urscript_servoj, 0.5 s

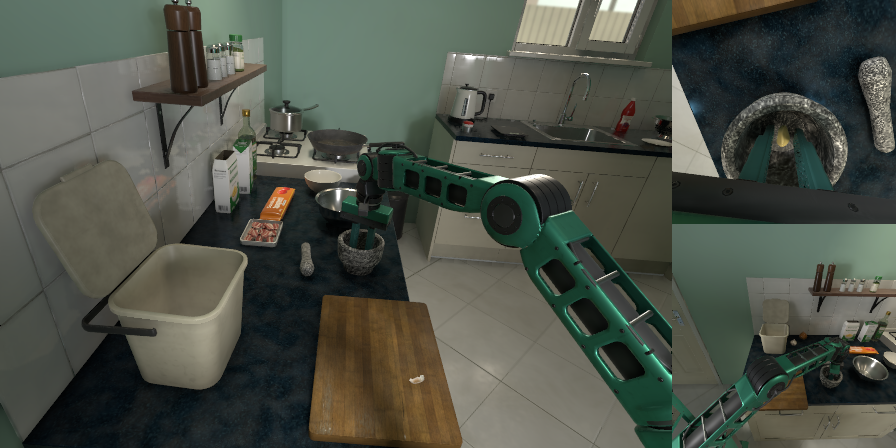R joints -33 53 1 51 3 71 51, 941 380 868, 6 4 -100, 36 93 6, 29. Camera 20 453 1448, 89 0 -47, 4 -100 7
servoj([-0.5750, 0.9281, 0.0141, 0.8857, 0.0607, 1.2462, 0.8911])
rq_move(197)

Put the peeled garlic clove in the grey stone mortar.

servoj([-0.5773, 0.9119, 0.0107, 0.8378, 0.0633, 1.3098, 0.8882])
